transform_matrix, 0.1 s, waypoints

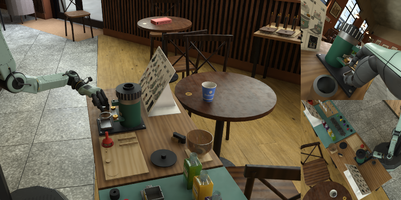R 537 72 876, 38 -39 -84, 44 -72 54, 21, tips 19 27 149, 20 83 150, 8 52 90, -13 48 80. Base. Camera 446 -1311 1680, 21 85 -49, 97 -25 -1
matrix: 0.814 0.436 0.384 0.537 0.571 -0.720 -0.393 0.072 0.105 0.540 -0.835 0.876; gripper: 0.021; thumb: 0.019 0.027 0.149; index: 0.020 0.083 0.150; middle: 0.008 0.052 0.090; ring: -0.013 0.048 0.080
base: 0.000 0.000 0.000

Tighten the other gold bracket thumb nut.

matrix: 0.817 0.433 0.382 0.537 0.568 -0.722 -0.396 0.072 0.105 0.540 -0.835 0.877; thumb: 0.019 0.029 0.149; index: 0.019 0.083 0.150; middle: 0.008 0.052 0.089
